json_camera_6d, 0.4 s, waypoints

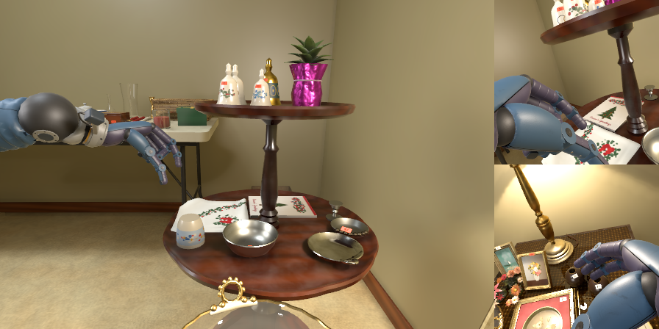R 18 125 -138, 7 34 94, 97 21 -15, 116, tips 15 -27 139, 23 111 142, 6 111 142, -11 111 137. L -169 9 606, 62 73 28, -37 59 -72, 28, tips 16 -6 144, 15 -65 142, 6 -35 80, -9 -32 71. Camera 344, 1 -97 -25
{"right": {"position": [0.018, 0.125, -0.138], "rotation": [0.243, -0.918, 0.315, 0.967, 0.205, -0.148], "gripper": 0.116, "thumb": [0.015, -0.027, 0.139], "index": [0.023, 0.111, 0.142], "middle": [0.006, 0.111, 0.142], "ring": [-0.011, 0.111, 0.137]}, "left": {"position": [-0.169, 0.009, 0.606], "rotation": [0.692, -0.346, -0.633, -0.365, 0.589, -0.721], "gripper": 0.028, "thumb": [0.016, -0.006, 0.144], "index": [0.015, -0.065, 0.142], "middle": [0.006, -0.035, 0.080], "ring": [-0.009, -0.032, 0.071]}}

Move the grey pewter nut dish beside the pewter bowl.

{"right": {"position": [0.018, 0.125, -0.138], "rotation": [0.242, -0.918, 0.313, 0.968, 0.204, -0.148], "gripper": 0.116, "thumb": [0.015, -0.027, 0.139], "index": [0.023, 0.111, 0.142], "middle": [0.006, 0.111, 0.142], "ring": [-0.011, 0.111, 0.137]}, "left": {"position": [-0.068, 0.042, 0.606], "rotation": [0.619, -0.141, -0.773, -0.522, 0.661, -0.539], "gripper": 0.008, "thumb": [0.015, -0.024, 0.144], "index": [0.015, -0.058, 0.142], "middle": [0.006, -0.034, 0.080], "ring": [-0.009, -0.032, 0.071]}}
